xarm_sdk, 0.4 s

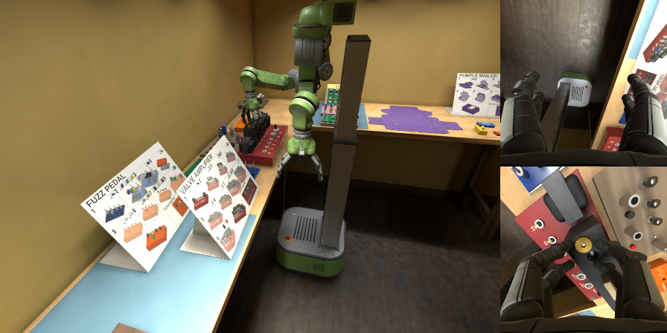R 366 108 188, -2 -3 -100, 88 -48 0, 32, tips 19 -24 147, 18 24 146, -18 23 146, -18 -23 146. L 44 574 204, 0 0 -100, 99 12 0, 126, tips 18 74 147, 18 -74 147, -18 -74 147, -18 74 147. Base. Camera -44 1382 722, 28 -81 -51, -95 -30 -4
right.set_servo_cartesian([366.2, 108.1, 187.9, -180.0, 1.9, 61.3])
right.set_gripper_position(218)
right.move_thumb(18.7, -24.2, 146.7)
right.move_index(18.4, 24.1, 146.4)
right.move_middle(-18.4, 23.3, 146.4)
right.move_ring(-18.4, -23.4, 146.1)
left.set_servo_cartesian([44.5, 574.0, 203.5, 179.9, 0.0, 96.7])
left.set_gripper_position(850)
left.move_thumb(18.4, 74.0, 146.6)
left.move_index(18.4, -74.1, 146.5)
left.move_middle(-18.4, -74.1, 146.5)
left.move_ring(-18.4, 74.1, 146.5)
base.move(0.0, 0.0, 0.0)

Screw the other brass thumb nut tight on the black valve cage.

right.set_servo_cartesian([368.1, 106.8, 187.8, -180.0, 2.0, 67.3])
right.set_gripper_position(211)
right.move_thumb(18.7, -22.6, 146.6)
right.move_index(18.4, 23.0, 146.4)
right.move_middle(-18.4, 22.5, 146.4)
right.move_ring(-18.4, -23.3, 145.8)
left.set_servo_cartesian([44.5, 574.1, 203.3, 179.9, -0.1, 96.7])
